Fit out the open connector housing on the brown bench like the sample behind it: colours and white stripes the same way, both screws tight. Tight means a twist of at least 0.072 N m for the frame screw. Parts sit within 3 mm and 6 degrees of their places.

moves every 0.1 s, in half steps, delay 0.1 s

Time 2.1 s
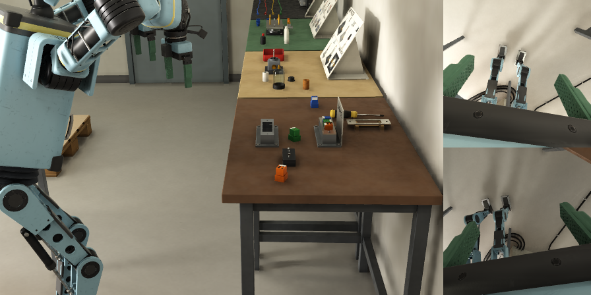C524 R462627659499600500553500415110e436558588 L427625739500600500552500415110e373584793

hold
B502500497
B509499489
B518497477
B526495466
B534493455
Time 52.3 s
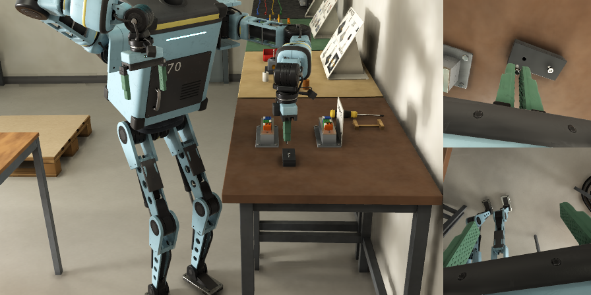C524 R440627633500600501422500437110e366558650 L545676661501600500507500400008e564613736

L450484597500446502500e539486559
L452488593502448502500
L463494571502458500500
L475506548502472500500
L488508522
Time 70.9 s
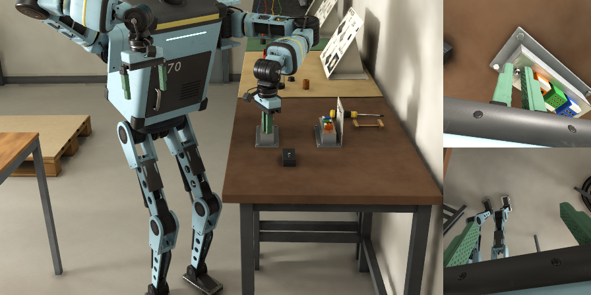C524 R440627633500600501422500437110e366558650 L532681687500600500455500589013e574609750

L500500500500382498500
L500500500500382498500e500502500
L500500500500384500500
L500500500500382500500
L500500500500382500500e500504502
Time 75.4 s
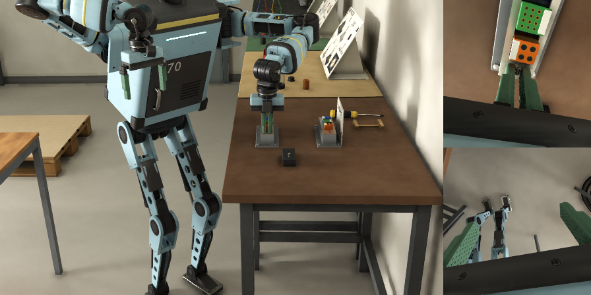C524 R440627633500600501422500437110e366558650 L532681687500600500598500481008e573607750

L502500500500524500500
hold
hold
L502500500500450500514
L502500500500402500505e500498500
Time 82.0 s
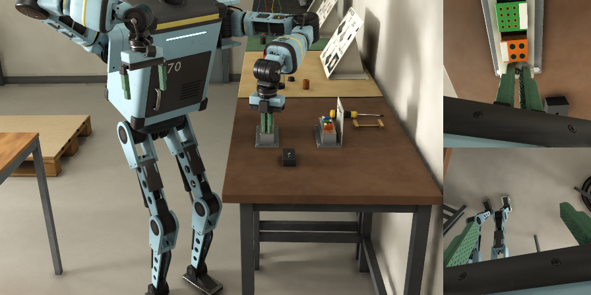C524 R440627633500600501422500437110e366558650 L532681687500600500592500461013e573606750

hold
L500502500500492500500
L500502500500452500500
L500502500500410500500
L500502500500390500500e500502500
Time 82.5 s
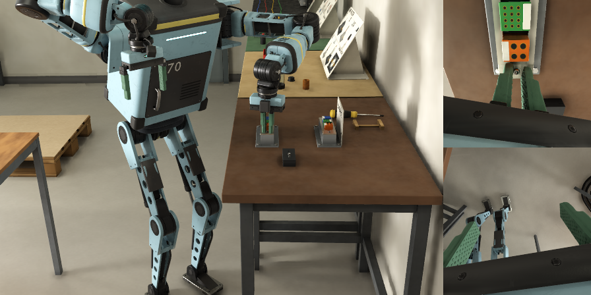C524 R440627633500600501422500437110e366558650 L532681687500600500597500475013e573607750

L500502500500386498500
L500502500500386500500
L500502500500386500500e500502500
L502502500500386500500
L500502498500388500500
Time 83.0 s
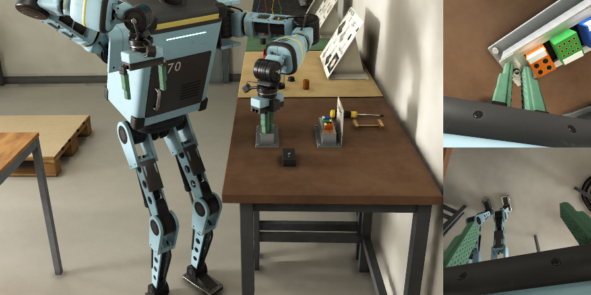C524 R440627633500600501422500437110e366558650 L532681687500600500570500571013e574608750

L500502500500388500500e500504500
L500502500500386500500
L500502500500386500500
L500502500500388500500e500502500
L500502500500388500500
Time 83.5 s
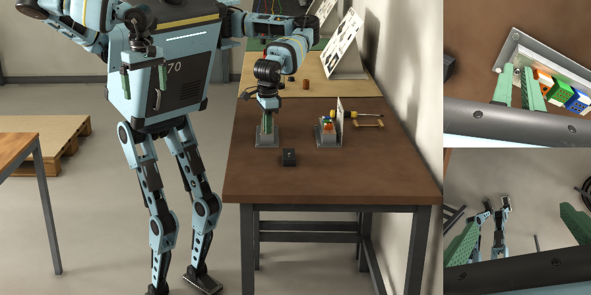C524 R440627633500600501422500437110e366558650 L532681687500600499472501596013e574609750

L500502500500386500500
L500502500500386500500e500504500
L502502500500386500500
L500502500500388500500
L500502500500386500500e498506498
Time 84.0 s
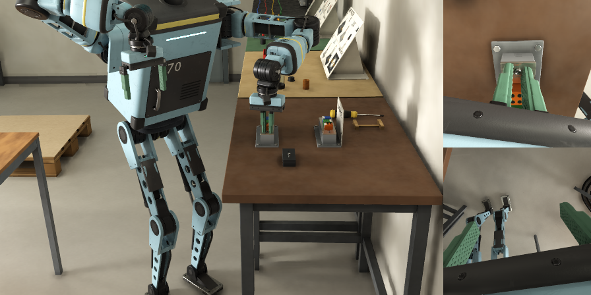C524 R440627633500600501422500437110e366558650 L533681687500600500403500523013e574610751

L500502500500386500500
L500502498500388500500
L500502500500386500500e500506500
L502502500500386498500
L502502500500386498500
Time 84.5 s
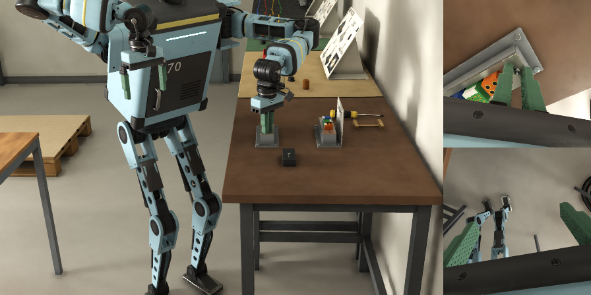C524 R440627633500600501422500437110e366558650 L532681687500600500432500427013e574612751

L500502498500386500500e500506500
L500502498500388500500
L502502500500394500500
L502502500500434500500
L500502500500476500500
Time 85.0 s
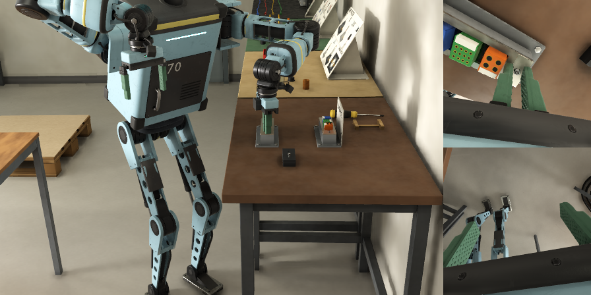C524 R440627633500600501422500437110e366558650 L532681687500600500528500404013e574614751

hold
L500502500500500500500
hold
L500502500500508500487e500492498
L500502500500548500500e498490498
L500502502500590500500
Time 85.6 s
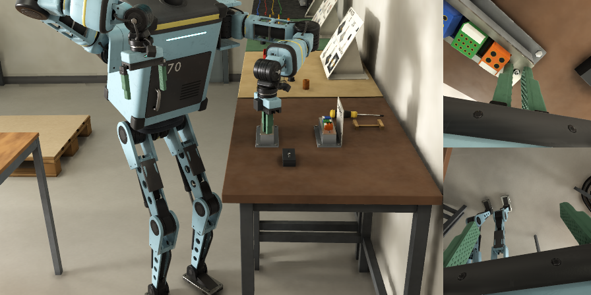C524 R440627633500600501422500437110e366558650 L533681687500600500537500407011e574613751

L500502500500610500500
L500502502502614500500e500492496
L500502502502614500500
L500502504500614500500
L500502504500614500500e500492500
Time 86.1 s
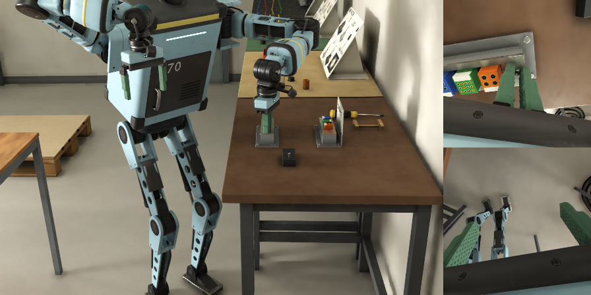C524 R440627633500600501422500437110e366558650 L532681687500600500445500416008e574612751

L500502506502614500500
L500502504502612500500
L502502502502614500500e500494498
L500502502500614500500
L500502502500614500500
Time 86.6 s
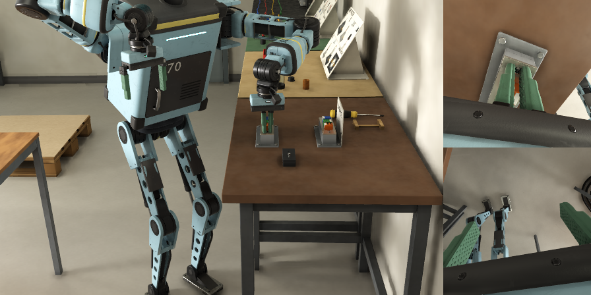C524 R440627633500600501422500437110e366558650 L532681687500600500400500506008e574610751

L500502500502614500500e498492496
L498502500502614500500
L496502502500614500500
L496502502500614502500e500496500
L496504504502614502500
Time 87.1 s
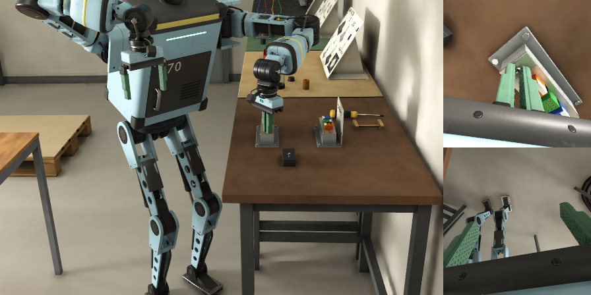C524 R440627633500600501422500437110e366558650 L533681687501600499456501590008e574609751

L496502504502614500500
L496502506502614500500e500494498
L498502506502616500500
L500502506502616500500
L500502504502614500500e500496500
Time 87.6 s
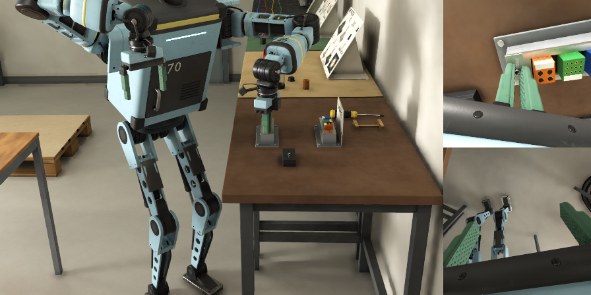C524 R440627633500600501422500437110e366558650 L532681687500600499557500582008e574607750

L502502502502614500500
L502502500502614500500e498494498
L502502500500614500500
L502502498500608500500
L502502498500566500500
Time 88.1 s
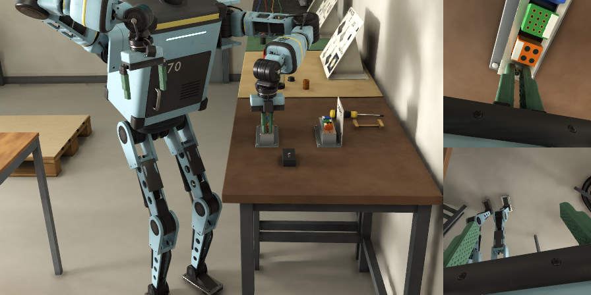C524 R440627633500600501422500437110e366558650 L532681687500600500600500491008e573607750

L502502500500524500500
hold
hold
L502502500500500500515
L502502500500500500505
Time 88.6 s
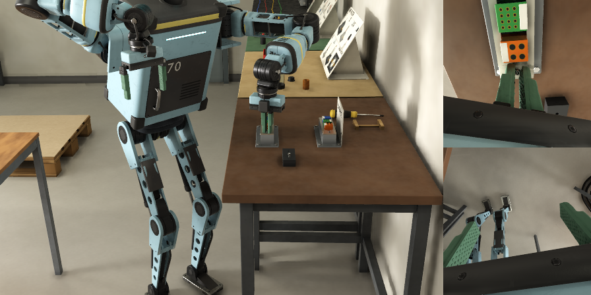C524 R440627633500600501422500437110e366558650 L532681687500600500592500462008e573607750

hold
L500488498500498500500e498486496
L500468496500496500509
L504460484500474500500
L510464472500444500500
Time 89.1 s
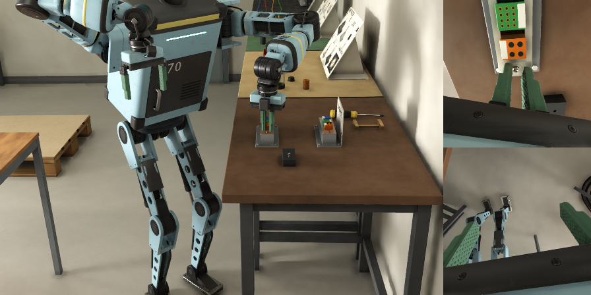C524 R440627633500600501422500437110e366558650 L533678687500600500593500462021e573605750

L513478462500424498500
L515492456500414498500e484494474
L517500454500410500500e483496470
L517500454500408500500e482500472
L515502456500410500500e482504472
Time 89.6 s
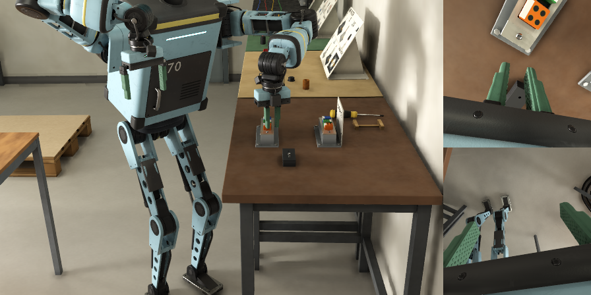C524 R440627633500600501422500437110e366558650 L536672676500600500595500530021e570602744

L515500456498410498500e480502472
L517502456500410498500e480504472
L517500454500410500500e478504472
L515504456500410500500e477506470
L515500454498410498500e475502470
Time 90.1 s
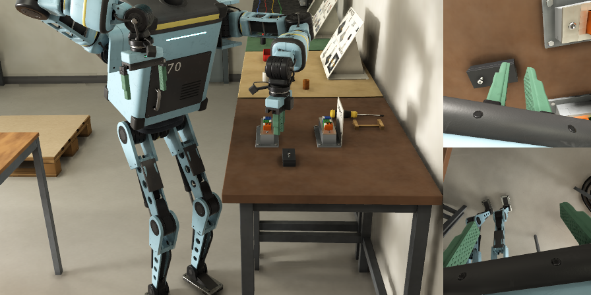C524 R440627633500600501422500437110e366558650 L540673665500600501540500592021e565604736

L517504456498410498500e473506468
L517502454498410498500e471506467
L517502454500410500500e465506465
L515508456500412500500
L513514464498430498500
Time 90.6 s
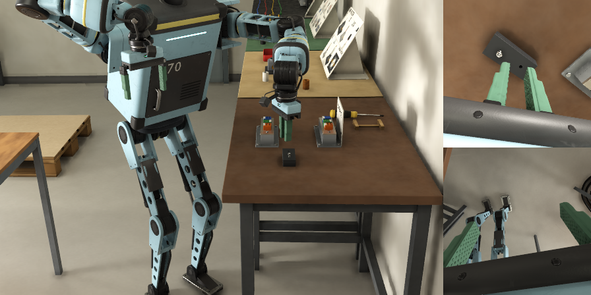C524 R440627633500600501422500437110e366558650 L544674652500600500458499591021e557605727

L508526478498452498500
L506520488498476500500
L502508496500492500500
hold
hold
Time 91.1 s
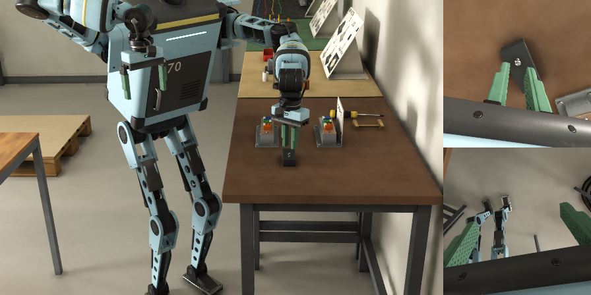C524 R440627633500600501422500437110e366558650 L546678647500600500426500568021e551609723

L498512500
L498524500
L498526500
L498520498
L498516500
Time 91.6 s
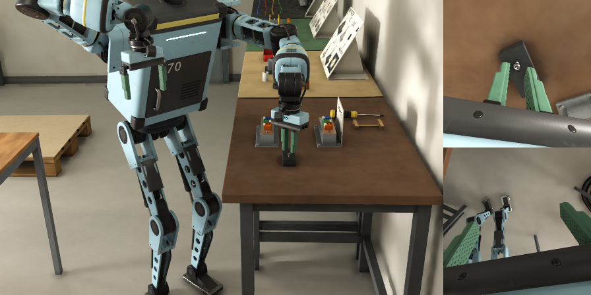C524 R440627633500600501422500437110e366558650 L546681647500600500426500568021e551611722

L500512500
hold
hold
L500500500500500500478
hold
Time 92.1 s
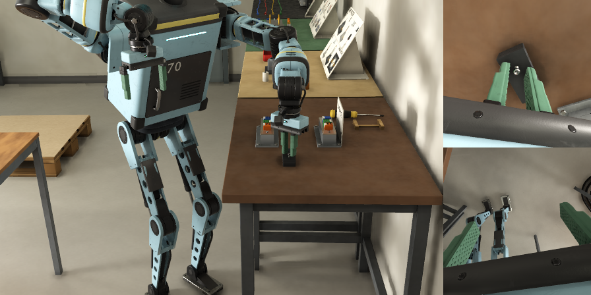C524 R440627633500600501422500437110e366558650 L546684647500600500427500568021e550613722

hold
hold
L500498500
L500490500
L500478500
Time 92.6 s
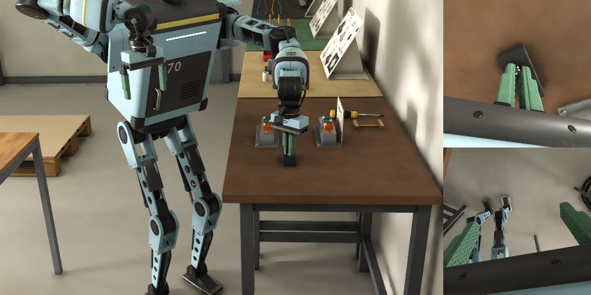C524 R440627633500600501422500437110e366558650 L546684647500600500427500568007e550613722

L500470500
L500470500e504476502
L498482500
L500492500
hold
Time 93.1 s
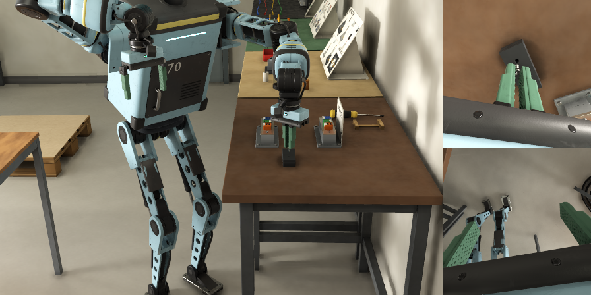C524 R440627633500600501422500437110e366558650 L546677647500600500427500568007e551608722

hold
L498482506500492500500
L498466518500480500500
L495460542500454500500
L491468566500428500500
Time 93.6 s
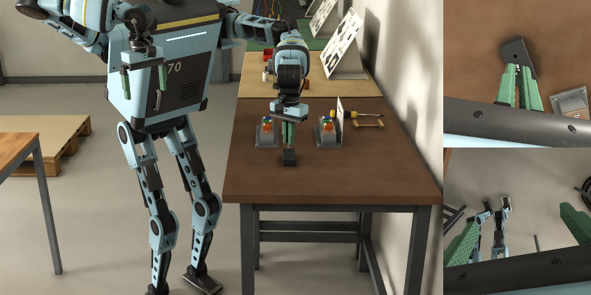C524 R440627633500600501422500437110e366558650 L546673648500600500422500563007e553606724

L489478578500416500500e555462563
L487492582500412502500e549468563
L487498582500410502500e543476561
L489500584500408502500e539478561
L489500582502408502500e533480557
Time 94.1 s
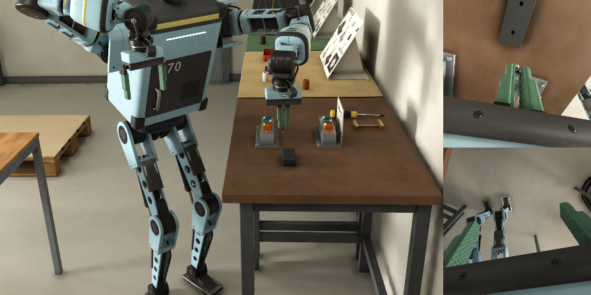C524 R440627633500600501422500437110e366558650 L543668668501600499400500492007e567597740

L487502582502408502500e529482556
L487500582502410500500
L489500582500410500500
L489502582500410500500
L489500582502410500500e519486558
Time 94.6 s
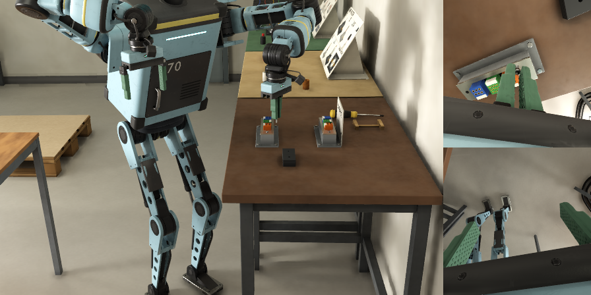C524 R440627633500600501422500437110e366558650 L540668690500600499440500420007e575592756

L487500582502408500500e515482556
L487502580500408500500
L487506580500412500500
L489514574500418500500
L493524554502440502500
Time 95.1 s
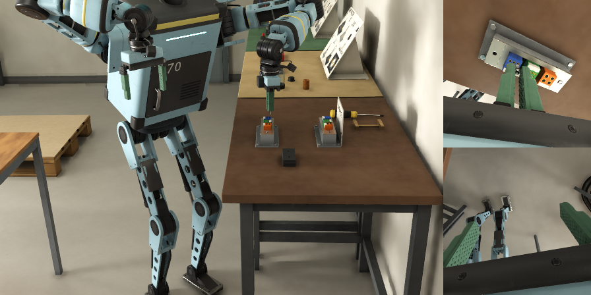C524 R440627633500600501422500437110e366558650 L537669712501600499520499402007e580590772

L495530530502466502500e504512514
L498520512500486500500
hold
L500500500500498500500
hold
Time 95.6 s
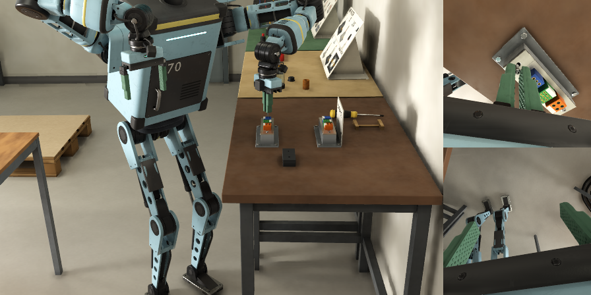C524 R440627633500600501422500437110e366558650 L536674720500600500549500413007e581593777

hold
L500510496
L498518494
L498518494
L500514498
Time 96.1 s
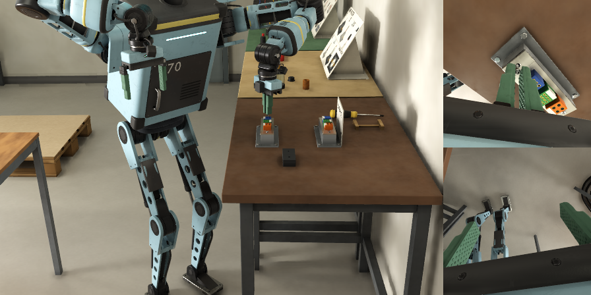C524 R440627633500600501422500437110e366558650 L535676720500600500549500413007e581594776

L500514500
L500514500
L500512500
L500510500
hold
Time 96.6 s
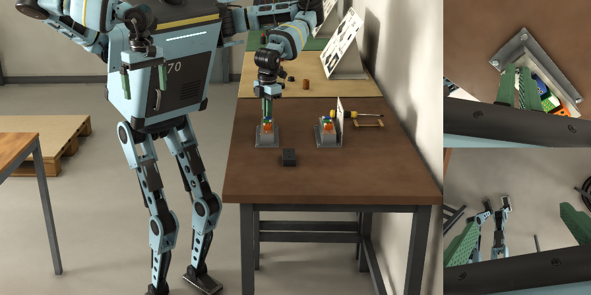C524 R440627633500600501422500437110e366558650 L535680719500600500549500413007e581596775

hold
L502506498500548500500
L502506498500598500500e498492494
L502506498500618500500
L502506498500620500500e498492494
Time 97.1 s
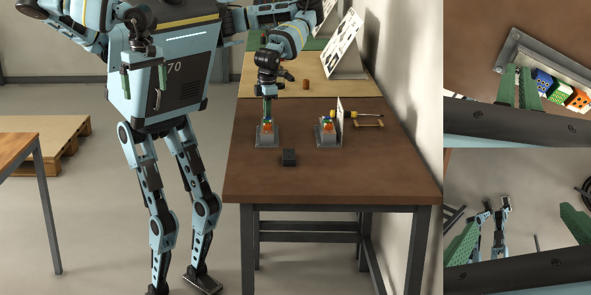C524 R440627633500600501422500437110e366558650 L535680720500600500506500400007e581595775

L502506498500620500500
L502506498500618500500e498494494
L502506498500620500500
L502506498500620500500e498492494
L502506498500618502500
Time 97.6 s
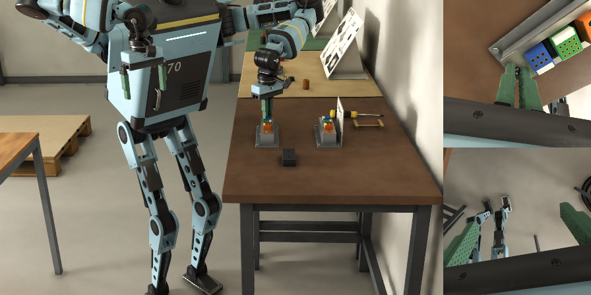C524 R440627633500600501422500437110e366558650 L535680720500600500413500450007e580593774

L502506498500620502500e498492496
L500506498500620500500
L500506498498620500500
L500506498498620500500e498494496
L500506498500618500500
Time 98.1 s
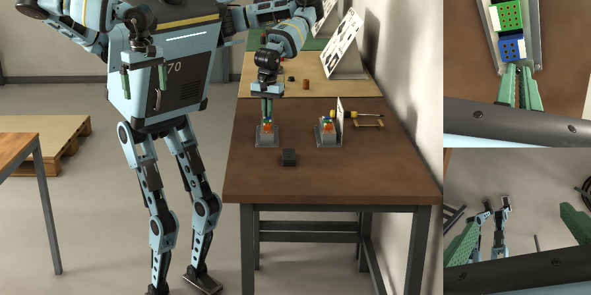C524 R440627633500600501422500437110e366558650 L535680720500600500416500555007e580591773

L500506498500620500500e498492494
L500506498500620502500
L500506498500620502500e496494492
L500506498500618500500
L500506498498618500500
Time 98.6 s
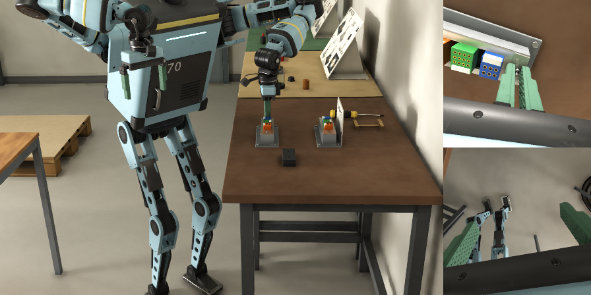C524 R440627633500600501422500437110e366558650 L535680720500600500511500599007e579589772

L500506498498620502500e498494498
L500506498500622502500
L500506498500620500500
L500506498500620500500e500496496
L500504498500618500500
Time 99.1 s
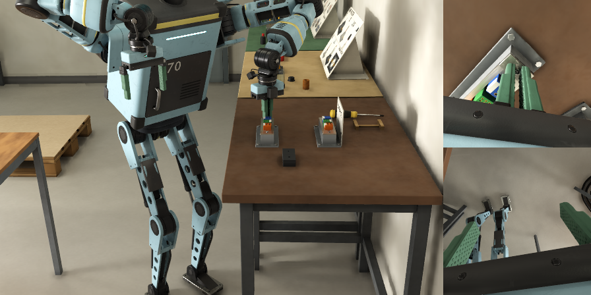C524 R440627633500600501422500437110e366558650 L535680719500600500594500534008e579587771

L502504498500620502500e498494496
L502504498500612502500
L502504498498570500500
hold
hold
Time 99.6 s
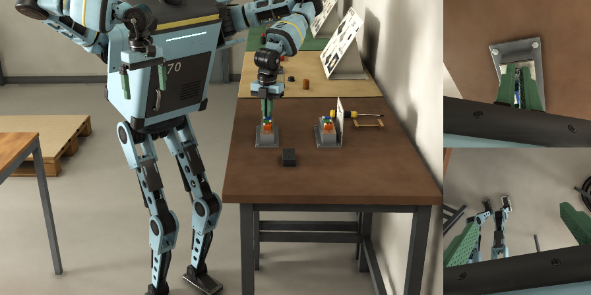C524 R440627633500600501422500437110e366558650 L535680719500600500587500451007e578586770

hold
L500504498500452500515e512542514
L500504498500404500505e518556524
L502504500500384500500
L502502500500382498500
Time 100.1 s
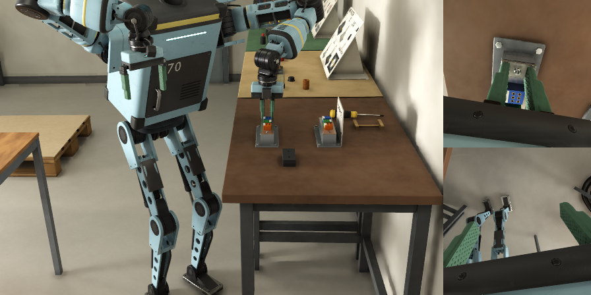C524 R440627633500600501422500437110e366558650 L535680719500600500600500494014e580592773

L500500500500382498500e502506502
L498498500500382500500
L498500500500384500500
L500500500500384500500e500506502
L500500500500384500500
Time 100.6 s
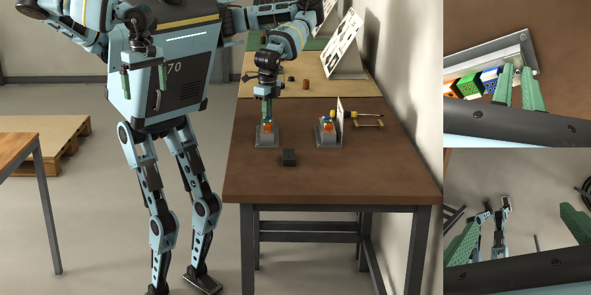C524 R440627633500600501422500437110e366558650 L535680719500600500551500586012e581596774

L500500500500382500500
L500502502500382500500e502506504
L500500500500382498500
L500498498502384500500
L500500500500382500500e502508504
